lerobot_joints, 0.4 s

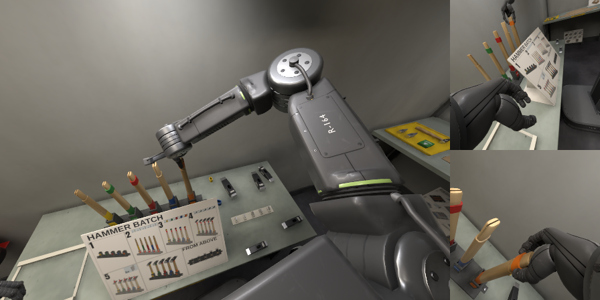R joints 113 21 -121 108 63 -65 99, 531 -39 347, 1 -4 -100, 100 -4 1, 28, tips 12 16 104, 19 54 105, 5 58 105, -8 36 47, -18 35 43. L joints 16 90 -44 87 136 -67 -70, 341 443 236, -34 -18 -92, -57 82 4, 23, tips 13 -21 105, 20 -58 105, 5 -57 105, -8 -34 55, -18 -33 49. Torso joints 808. Base. Head -25 44. Camera 128 -33 762, 65 -31 -70, -43 -90 0
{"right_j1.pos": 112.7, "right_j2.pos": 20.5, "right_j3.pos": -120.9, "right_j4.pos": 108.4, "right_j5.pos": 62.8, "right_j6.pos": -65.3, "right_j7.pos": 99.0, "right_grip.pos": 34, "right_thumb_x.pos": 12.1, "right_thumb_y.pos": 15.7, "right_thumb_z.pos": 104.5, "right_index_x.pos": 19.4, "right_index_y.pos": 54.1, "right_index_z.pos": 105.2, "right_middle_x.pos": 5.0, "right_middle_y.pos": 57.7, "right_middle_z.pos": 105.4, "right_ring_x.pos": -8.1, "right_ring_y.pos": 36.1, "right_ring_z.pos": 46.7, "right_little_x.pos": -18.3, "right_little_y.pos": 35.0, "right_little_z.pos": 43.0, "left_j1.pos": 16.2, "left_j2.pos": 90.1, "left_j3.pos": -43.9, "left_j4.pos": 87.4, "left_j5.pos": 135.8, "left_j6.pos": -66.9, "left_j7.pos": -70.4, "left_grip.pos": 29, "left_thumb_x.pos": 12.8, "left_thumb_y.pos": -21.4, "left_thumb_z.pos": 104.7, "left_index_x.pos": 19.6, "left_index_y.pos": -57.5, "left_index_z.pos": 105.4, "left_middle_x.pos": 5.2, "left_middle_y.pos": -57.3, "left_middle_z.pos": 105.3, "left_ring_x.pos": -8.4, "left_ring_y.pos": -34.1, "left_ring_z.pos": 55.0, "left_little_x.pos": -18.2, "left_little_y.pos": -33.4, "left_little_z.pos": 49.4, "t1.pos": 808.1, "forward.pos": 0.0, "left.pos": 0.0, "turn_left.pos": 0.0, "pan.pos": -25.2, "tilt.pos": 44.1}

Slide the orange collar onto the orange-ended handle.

{"right_j1.pos": 111.3, "right_j2.pos": 20.2, "right_j3.pos": -121.4, "right_j4.pos": 108.2, "right_j5.pos": 61.1, "right_j6.pos": -65.0, "right_j7.pos": 100.0, "right_grip.pos": 16, "right_thumb_x.pos": 12.7, "right_thumb_y.pos": 30.7, "right_thumb_z.pos": 101.5, "right_index_x.pos": 19.0, "right_index_y.pos": 50.3, "right_index_z.pos": 104.3, "right_middle_x.pos": 4.9, "right_middle_y.pos": 48.1, "right_middle_z.pos": 102.0, "right_ring_x.pos": -8.2, "right_ring_y.pos": 36.2, "right_ring_z.pos": 46.4, "right_little_x.pos": -18.0, "right_little_y.pos": 35.1, "right_little_z.pos": 43.2, "left_j1.pos": 16.2, "left_j2.pos": 90.1, "left_j3.pos": -43.9, "left_j4.pos": 87.4, "left_j5.pos": 135.8, "left_j6.pos": -66.9, "left_j7.pos": -70.4, "left_grip.pos": 29, "left_thumb_x.pos": 12.7, "left_thumb_y.pos": -21.5, "left_thumb_z.pos": 104.7, "left_index_x.pos": 19.6, "left_index_y.pos": -57.7, "left_index_z.pos": 105.4, "left_middle_x.pos": 5.2, "left_middle_y.pos": -56.6, "left_middle_z.pos": 105.2, "left_ring_x.pos": -8.5, "left_ring_y.pos": -34.3, "left_ring_z.pos": 54.9, "left_little_x.pos": -18.0, "left_little_y.pos": -33.5, "left_little_z.pos": 49.0, "t1.pos": 808.1, "forward.pos": 0.0, "left.pos": 0.1, "turn_left.pos": 0.0, "pan.pos": -25.2, "tilt.pos": 44.1}
